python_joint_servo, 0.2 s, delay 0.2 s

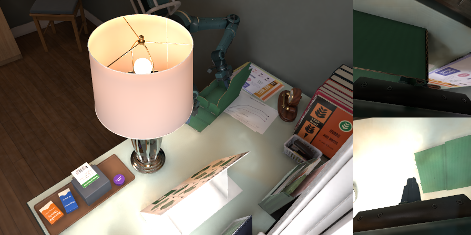R joints 89 40 -86 97 -91 94 -126, 480 -176 54, 0 -2 -100, -6 100 -2, 0. L joints 91 58 -102 128 -130 75 -97, 462 217 27, 55 5 -83, -8 100 1, 9. Torso joints 224. Base. Camera 1051 -916 1136, -43 50 -75, 72 70 5
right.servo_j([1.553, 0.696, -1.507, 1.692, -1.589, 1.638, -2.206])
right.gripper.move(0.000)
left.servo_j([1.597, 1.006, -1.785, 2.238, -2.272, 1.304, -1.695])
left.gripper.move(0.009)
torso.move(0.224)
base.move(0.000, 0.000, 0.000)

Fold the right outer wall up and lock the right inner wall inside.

right.servo_j([1.497, 0.684, -1.533, 1.667, -1.640, 1.580, -2.236])
left.servo_j([1.573, 1.004, -1.804, 2.240, -2.328, 1.295, -1.671])
left.gripper.move(0.004)
